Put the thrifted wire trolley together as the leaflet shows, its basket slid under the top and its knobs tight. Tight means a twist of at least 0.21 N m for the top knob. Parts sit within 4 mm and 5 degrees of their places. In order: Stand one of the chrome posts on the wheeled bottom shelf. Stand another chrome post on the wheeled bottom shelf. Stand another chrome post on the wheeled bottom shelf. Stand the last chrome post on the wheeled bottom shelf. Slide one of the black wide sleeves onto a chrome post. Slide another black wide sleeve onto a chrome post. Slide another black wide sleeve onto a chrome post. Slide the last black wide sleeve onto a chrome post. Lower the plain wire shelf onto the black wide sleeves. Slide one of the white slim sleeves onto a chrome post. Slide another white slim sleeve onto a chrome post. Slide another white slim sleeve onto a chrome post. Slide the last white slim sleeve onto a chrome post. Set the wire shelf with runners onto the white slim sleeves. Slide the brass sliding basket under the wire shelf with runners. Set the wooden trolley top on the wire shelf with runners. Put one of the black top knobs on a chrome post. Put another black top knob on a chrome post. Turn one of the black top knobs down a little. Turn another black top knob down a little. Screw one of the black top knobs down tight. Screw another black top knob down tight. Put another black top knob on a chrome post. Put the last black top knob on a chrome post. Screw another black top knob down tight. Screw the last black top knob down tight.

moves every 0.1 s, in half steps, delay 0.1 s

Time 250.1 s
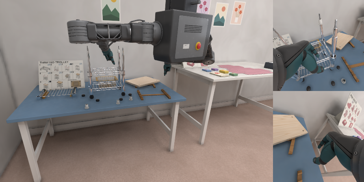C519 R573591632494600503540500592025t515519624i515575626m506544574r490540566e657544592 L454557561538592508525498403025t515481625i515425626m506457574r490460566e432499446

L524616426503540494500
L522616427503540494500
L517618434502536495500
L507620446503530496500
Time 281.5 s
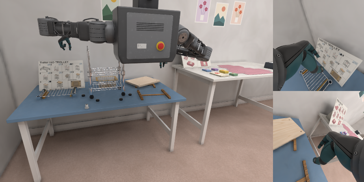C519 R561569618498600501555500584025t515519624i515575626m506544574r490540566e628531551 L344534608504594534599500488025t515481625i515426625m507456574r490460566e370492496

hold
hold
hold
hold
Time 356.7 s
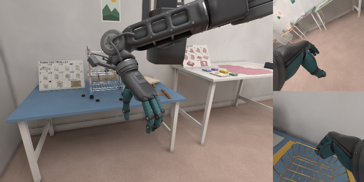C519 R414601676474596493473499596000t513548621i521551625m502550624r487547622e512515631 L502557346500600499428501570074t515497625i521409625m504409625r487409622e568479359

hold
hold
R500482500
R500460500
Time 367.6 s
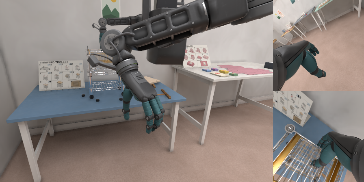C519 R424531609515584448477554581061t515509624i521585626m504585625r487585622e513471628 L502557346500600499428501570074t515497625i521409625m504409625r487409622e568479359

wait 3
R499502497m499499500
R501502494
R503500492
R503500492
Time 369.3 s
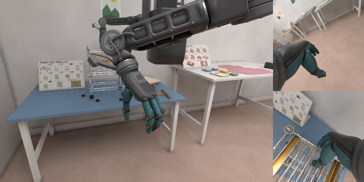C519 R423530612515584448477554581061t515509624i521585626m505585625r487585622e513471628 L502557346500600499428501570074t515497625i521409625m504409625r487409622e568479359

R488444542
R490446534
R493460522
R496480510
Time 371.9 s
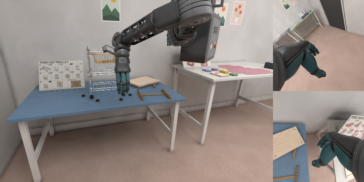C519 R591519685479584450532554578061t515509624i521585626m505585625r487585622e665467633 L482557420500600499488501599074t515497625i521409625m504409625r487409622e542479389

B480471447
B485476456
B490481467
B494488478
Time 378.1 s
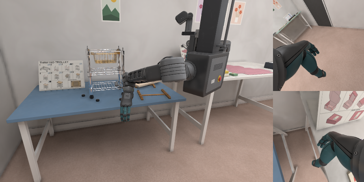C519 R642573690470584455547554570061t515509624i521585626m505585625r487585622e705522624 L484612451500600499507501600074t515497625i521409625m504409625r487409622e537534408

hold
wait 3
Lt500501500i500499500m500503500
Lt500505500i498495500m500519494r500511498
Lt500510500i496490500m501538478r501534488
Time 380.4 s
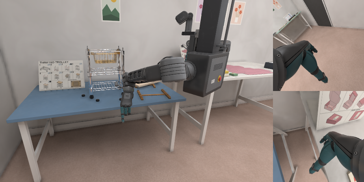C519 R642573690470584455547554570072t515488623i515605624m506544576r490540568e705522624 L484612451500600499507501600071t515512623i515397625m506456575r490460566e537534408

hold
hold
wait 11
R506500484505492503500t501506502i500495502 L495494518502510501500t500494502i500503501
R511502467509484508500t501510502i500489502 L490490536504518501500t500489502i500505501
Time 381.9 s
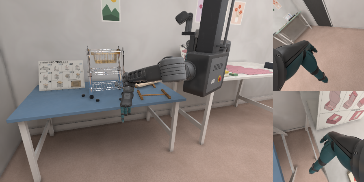C519 R642573690470584455547554570072t515488623i515605624m506543574r490540566e705522624 L484612451500600499507501600071t515512623i515396624m506456575r490460566e537534408

R514504456511478509500t500509501e557542467 L487486548504524501500t500491501i500505501
R512506455511476509500i500495500e546510457 L485486548505524503500i500503500
R510504455511476509500i500501500e538478445 L483486549505524503500t500498500i500499499
R512504455509478510500t500506501i500494501m500500499r500500499e534464438 L483488549507524502500
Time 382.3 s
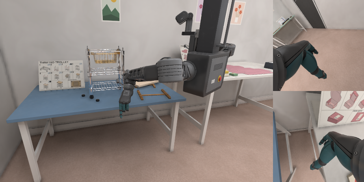C519 R644574682471586457534551579056t515498624i515594626m506543574r490540566e714528618 L482609459499600503521498598056t515502624i515406627m506456575r490460566e534535409

R514504448512474513500t500503500i500498500m499500500r500501500e535460427 L482484558507530502500i500496498
R515510431520460517500t500508501i500493501m500500499r500500499e546468403 L473476585509544503500t500499500i500496498
R508520427526448524500t500498499i500503499 L464468613514558504500i500495498
R486534458529442527500m500500501r500500501 L458464627516566506500t500497500i500496499m500500499r500500499
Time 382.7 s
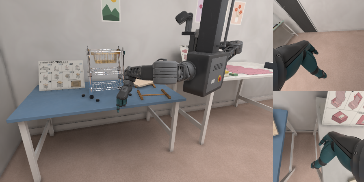C519 R646575671472587460512544589050t515502625i515591626m506543574r490540565e722521604 L478606472498600508542494590055t515501625i515407627m506456575r490460566e528538411

R457546504529442527500m500500501r500500501 L457464630516566506500t500500499i500492498m501500500r499500500
R431556550528442525500t500498500 L457466631514566506500t500501500i500496498m501500500r499500500
R413560574528446523500 L466466631516562506500m500500501r500500501
R400562578522456518500 L486472629514558506500i500500499m499500500r501500500
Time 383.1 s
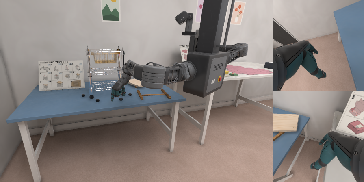C519 R639583670471590467469524592055t515499624i515594625m506543574r490540566e727528600 L470599498501598518578488562055t515500624i515403626m507456574r489460566e517543418

R394558571517470514500 L512478626514552504500
R388554564511482509500 L541488624511546503500
R382550560508490506500 L557492623511540503500t500499500i499493498
R378548559506494505500 L568496624509538503500t501491501i500501500m500500498r500500498
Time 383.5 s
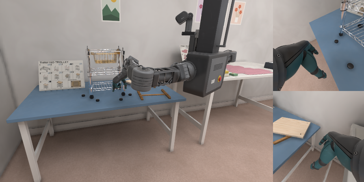C519 R619595684469590471446509584055t515499624i515594625m506543574r490540566e718545620 L471595523507597525595486528054t515501625i515407627m506456574r490460566e505549428

R377546557505494503500 L568496624509538503500t501482501i500510502m501500497r500500497
R377548557503496503500e388586564 L570496623509538503500t501480500i501515502m501500497e446534591
R379548557503496503500 L567496622511538503500t499508499i499492497m500500502r500500502
R380548558505496503500 L567496622511538503500t499515499i499487497
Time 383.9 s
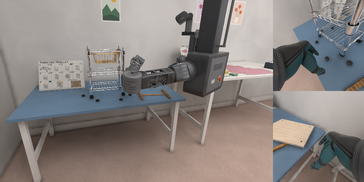C519 R594604695468590471441505581055t515499624i515594625m506543574r490540566e698565636 L485594548512595528599487501035t516486626i516416629m506456572r490460563e494557445

R382548558505496503500 L565500623509538502500i499488497
R385546555503496503500 L560500624509538502500t500503500
R398542549503496503500 L546506626509536502500t500491500i500507501m500500498r500500498e483526605
R421532538 L521520627509532502500t500501500i501500500m501500500r499500500e491522598
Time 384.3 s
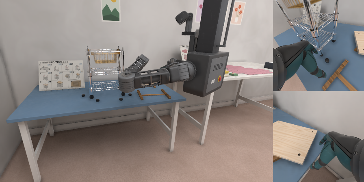C519 R570613706468590472438502578055t515499624i515594625m506543574r490540566e672576643 L498593573518594530596490475055t515500625i515404626m506456574r490460566e487564466

R451522525502500501500 L498532628509528502500t500495500i500506501m500500499r500500499
R502502499500500500500 L500496477498496501500t500506499i500498499m500500501r500500501
L503482424496484499500
hold
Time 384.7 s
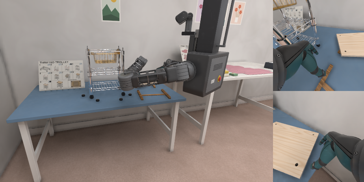C519 R563616710467591473436500577055t515499624i515594625m506543574r490540566e663577644 L501596592523593530591491460048t515496625i515409626m506456574r490460565e486568481

hold
L498500501
R500500500500500500500
Re503490503
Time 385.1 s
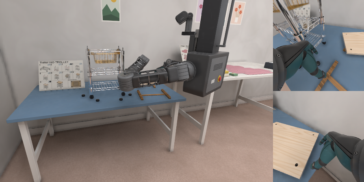C519 R563616710467590473436500577055t515499624i515594625m506543574r490540566e662577644 L501594583521593530593491465054t515500624i515406625m506456574r490460566e486566475

R499500498
Re504478507
R500498500
hold
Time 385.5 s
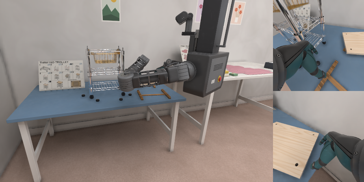C519 R563616710467590473436500577055t515499624i515594625m506543574r490540566e663575645 L501594583521593530593491465054t515500624i515406625m506456574r490460566e486566475

hold
hold
hold
Re503486503
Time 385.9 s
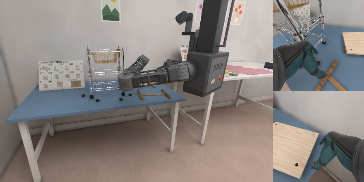C519 R563615710467590473436500577055t515499624i515594625m506543574r490540566e663574645 L501594583521593530593491465054t515500624i515406625m506456574r490460566e486566475

Re504474507
Re508466506
Re504466507
R500500500e504466505
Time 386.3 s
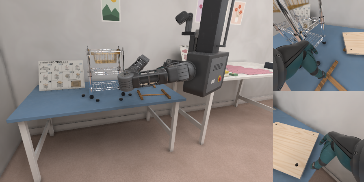C519 R563615710467591473436500577055t515499624i515594625m506543574r490540566e664570646 L501594583521593530593491465054t515500624i515406625m506456574r490460566e486566475

Re500466506
Re501466504
Re497470505
Re499470502
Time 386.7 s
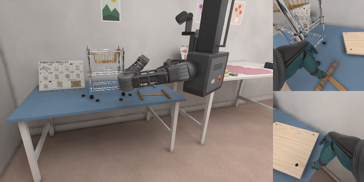C519 R563615710467591473436500577055t515499624i515594625m506543574r490540566e664563647 L501594583521593530593491465054t515500624i515406625m506456574r490460566e486566475

Re497472503
hold
hold
hold
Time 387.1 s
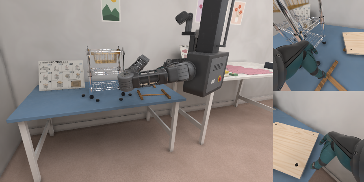C519 R563615710467591473436500577055t515499624i515594625m506543574r490540566e664558647 L501594583521593530593491465054t515500624i515406625m506456574r490460566e486566475

R498502501 L501500502
R483512505 L496506516502504499500
R467522510 L492512536502508501500
R471518508 L484524567502514501500
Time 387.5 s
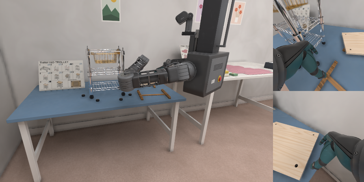C519 R561617710467591473436500577055t515499624i515594625m506543574r490540566e663559647 L501595585521593530593491464054t515500624i515406625m506456574r490460566e486566476

R487508506 L480532595504518501500
L480540614506522500500
R502500501 L480544623507524502500e511522580
L476546624507524502500e515514587
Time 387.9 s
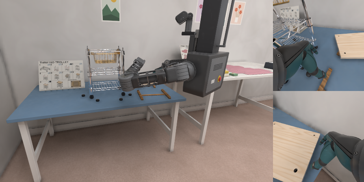C519 R559618711467591473436500577055t515499624i515594625m506543574r490540566e658560647 L497602604525592529587492452054t515500624i515406625m506456574r490460566e486571487

L472544625509524503500
L472544625509524503500
L476544624509524502500
L479544619507524502500
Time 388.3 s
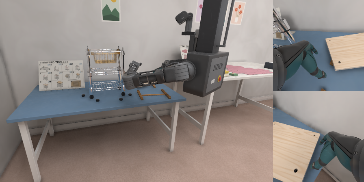C519 R558619711467591473436500577055t515499624i515594625m506543574r490540566e658560647 L492610629528592529578496437054t515500624i515406625m506456574r490460566e491574505

L478540609507522502500
L483530582507516502500
L487520556507510502500
L493510527
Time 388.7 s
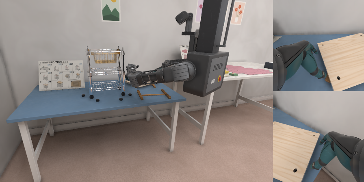C519 R558618712467591473436500577055t515499624i515594625m506543574r490540566e658560647 L489617648532591528568499427054t515500624i515406625m506456574r490460566e500575524

hold
hold
L500500500500500500500
L500500500
hold
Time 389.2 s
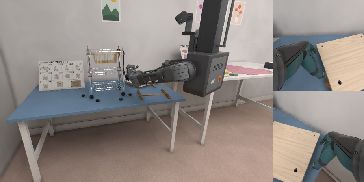C519 R558618711467591473436500577055t515499624i515594625m506543574r490540566e658560647 L488618650531591529567500426054t515500624i515406625m506456574r490460566e502576528

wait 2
R498506501 L500508500
R496514501501500502500 L501516502500502500500
R494526500501498502500 L501530502501504502500
R493532498501498502500 L500538500501504502500
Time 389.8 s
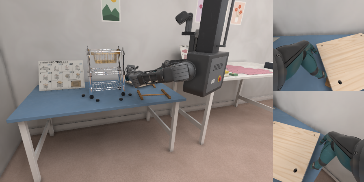C519 R558620711467591473436500577055t515499624i515594625m506543574r490540566e657561647 L488620650531591528567500426054t515500624i515406625m506456574r490460566e503576528

R491534498501498502500 L500544500e506510500
R491530498 L501538502501502502500
R493522496 L503530503
R492516494 L506522505500502500500
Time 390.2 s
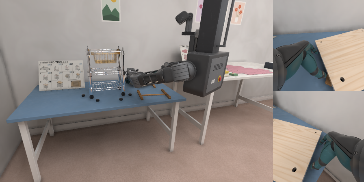C519 R556626711466590473435499576055t515499624i515594625m506543574r490540566e655565647 L488627651531591528565501424054t515500624i515406625m506456574r490460566e504578529

R494510493 L512524507
R493506490 L521524508t498497501
R492502488 L526524511t498496501
R492502486 L528526510t499495501
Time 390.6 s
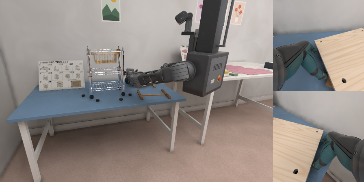C519 R554628710466590473435498576055t513499624i515594625m506543574r490540566e654566647 L488628652532591527564500423058t515504624i515406625m506456574r490460566e505578530

R492502486t503501500 L530526510t502493501
R493502483t505501501 L529528508t504492502
R494500485500498500500 L529528508t506491502i503499500
Rt507501501i503500501e494492502 Lt508490502
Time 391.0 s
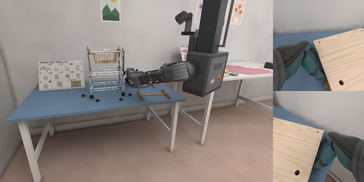C519 R553628709466590474436498577055t511499624i513594625m506543574r490540566e654565647 L488627653533591526564499423059t510505623i512406625m506456574r490460566e506578532

Rt508502501i504500501 Lt508489502i504500501
R495502489t509502501i505500501 Lt509488502i505501501
Rt507501501i504499501 Lt510488502
Rt505505501i503495501m500500499r500500499 L527526507t511487502i506502501
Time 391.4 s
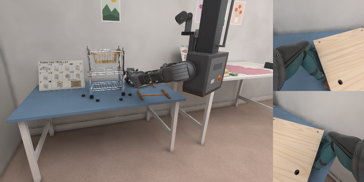C519 R553628709466590474436498577055t512499624i513594625m506543574r490540566e654564647 L488627653532591526564499423059t510505623i512404625m506456574r490460566e506578532

R497502490t503510501i502490501m500500497r500500497 L524522505t511486502i506503501
R500502494t504516501i503484501 L519516501t512486502i506503501
R505502496t504516501i503485501m500500497r500500497 L514508498t512486502
R508502500t503511500i502492500m500500497r500500497 L508500498t511486502i505505502
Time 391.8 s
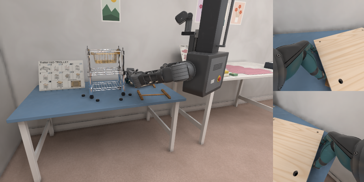C519 R553628709466590474436498577045t513505625i514585626m506543572r490540563e654564647 L488628651532591526564499423058t514502624i515403625m506456574r490460566e506578531

R507502502t502503500i502501500m500500497 L499496502
R506500505t501499500i501506500m500500497r500500497 L491494513
R502500506t499495500i500507500m500500497 L484496523
Rt499494500i500506500r500501499 L483498528t505498500i500501500
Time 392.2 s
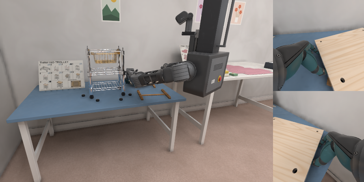C519 R555628709466590473435499576040t516509625i515585626m506544568r490540560e654565647 L487627652531591527564500423045t519492626i519408627m506456574r490460566e505578530

Ri500505500m500501500 L486506525t504500499i498499499
Rt500496499m500500502r500501502 L495512518t502502499i496498499
Rt500495499i500505499m500499507r500499506 L502516514t502503499
R499500498m500499507r500499506 L507516510t501504499i498498499
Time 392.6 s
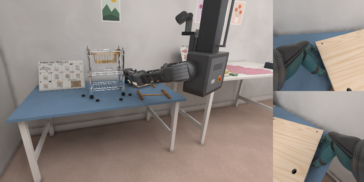C519 R555628710466590473435498576049t515503625i515591626m506544568r490541560e654565647 L484628655531591527564501423048t519494625i517407626m506456574r490460566e510577536

R497500497m500500505 L514512511t501504500
R494500493r500500502 L519508513t500504500
R491500492i500501500 L519502515
R489500493t501499500 L519502515t503503500
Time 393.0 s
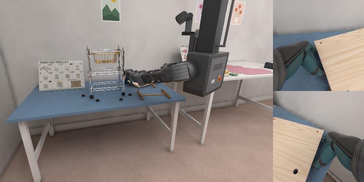C519 R554628709466590473435498576054t514500624i514594625m506543574r490540566e654565647 L485630657531591528564501424053t515499624i515406625m506456574r490460566e512577538

R489500491i502501500 L520504513
Rt504499500 L520504513t505502500
Lt506502500i502499501
Rt506499501i504502501 L520504511t507502500i503498501
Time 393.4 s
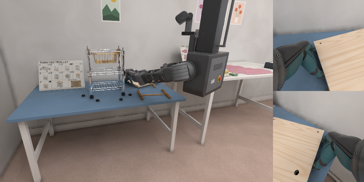C519 R554628709466590474436499577054t512499624i512593625m506543574r490540566e654565647 L485630658531591527565501424054t512500624i513407625m506456574r490460566e513577539

Lt509502501
Rt507499501i505502501 Li504498500
Rt507500500 Lt510502500i505498500
R491498490t508500500i506502500 L521502508t507501500i504498500
R491494490 L522496510t504495501i502504501m500500499r500500499
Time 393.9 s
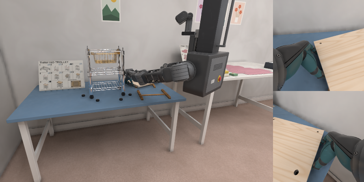C519 R554628709466590474436498577055t513499624i513594626m506543574r490540566e654565647 L485630658531591527565501424054t512500624i514406625m506456574r490460566e513576540

R489484491t508500500i506501499 L520488511t504490501i502510501m500500497r500500497
R487474491t508499500 L518478511t504493501i502509501
R485458492t509499500 L516460512t505495501i503507501m500500497r500500497
R485446492 L514444513t505498501i503504501m500500497r500500497
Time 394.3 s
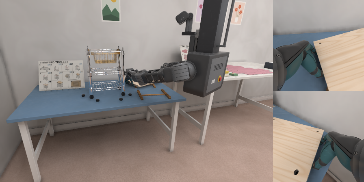C519 R555626709467591474436499577054t513500624i515594625m506543574r490540566e655564647 L486628657531591527565501424049t509496624i512408625m506456572r490460563e513576539

R486436494 L514432513t506500501i504502501m500500497
R486432494t509499500e503466503 L514430511t506501500r500499498e487470498
R486444494t509499500i504502501 L515440510i503501501r500499500e489472499
R485458492t509499500 L515456510t506499500i503504501
